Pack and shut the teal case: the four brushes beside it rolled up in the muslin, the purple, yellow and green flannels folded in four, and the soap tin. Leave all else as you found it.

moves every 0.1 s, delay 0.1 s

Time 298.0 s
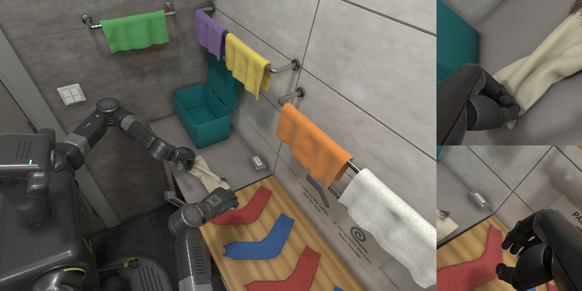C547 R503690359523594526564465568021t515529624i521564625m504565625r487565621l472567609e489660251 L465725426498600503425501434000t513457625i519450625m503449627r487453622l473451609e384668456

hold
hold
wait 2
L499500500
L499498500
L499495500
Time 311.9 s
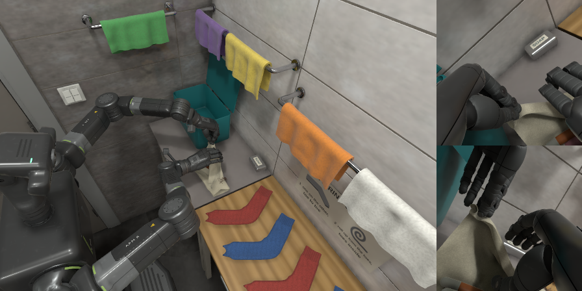C547 R494713429556571542568431525055t515512624i521582625m504582625r487582622l472584610e471664333 L492701445509599495404507472000t515457625i523452625m505448627r487453622l473451609e387661455

R513499504
R512499503
R511498501i500499500
R510497497
R508497492t500502500m500499500r500499500l501499500
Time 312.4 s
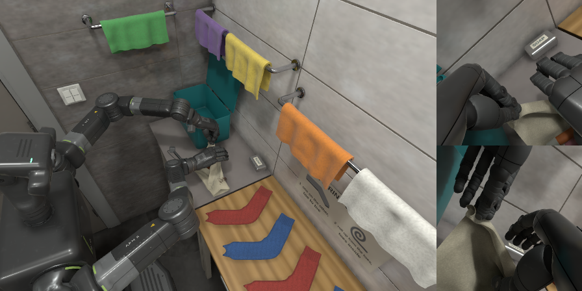C547 R500713431556571542568431525055t515512624i521582625m504582625r487582622l472584610e472664333 L492701445509599495404507472000t515457625i523452625m505448627r487453622l473451609e387661455

R505496488i500499500
R503495486t500502500r500496500l500496500e506491493
R502496485t501508500i500495500m500498500r500494500l500494500
R501497485t500501500i500499500m500500501r500497500l500497500
R501497485t500507500i500496500m500498500r500496500l500497500
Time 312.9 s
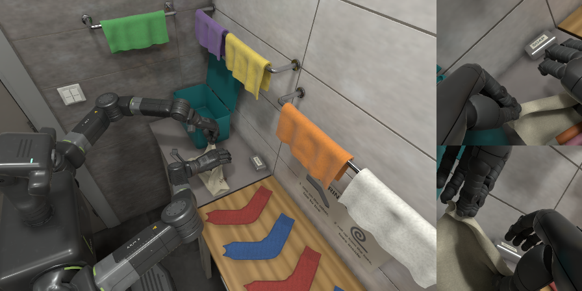C547 R502711426556571542568431526048t515517624i521578625m504580625r487577622l472579610e475660328 L492701445509599495404507472000t515457625i523452625m505448627r487453622l473451609e387661455

R501497486t500499500i500499500m500498500r500501500l500501500
R500498489t500503500i500498500r500497500l500497500
R500498493t500498500i500500501m500498500r500502500l500502500
R499498496i500500501
Ri500501500
